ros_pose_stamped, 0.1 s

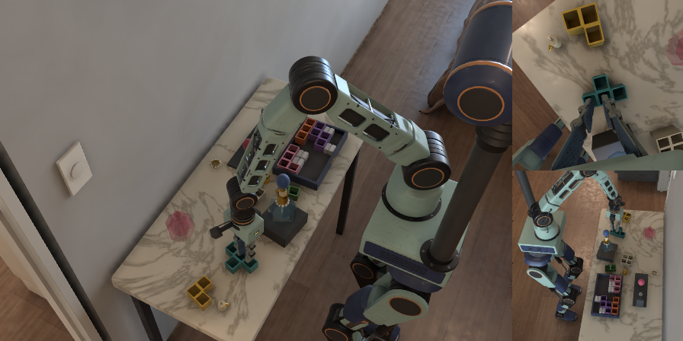R 398 226 62, 1 0 -100, 96 -28 1, 21. Base. Camera -28 911 1395, 31 -56 -77, -88 -47 -2
pose: {position: {x: 0.3978, y: 0.2256, z: 0.0622}, orientation: {x: 0.801, y: 0.599, z: 0.002, w: 0.003}}
gripper: {position: 0.0210}
base: {forward: 0.0000, left: 0.0000, turn_left: 0.000}

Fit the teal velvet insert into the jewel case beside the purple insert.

pose: {position: {x: 0.3978, y: 0.2256, z: 0.0582}, orientation: {x: 0.801, y: 0.599, z: 0.000, w: -0.001}}
base: {forward: -0.0001, left: 0.0000, turn_left: 0.000}
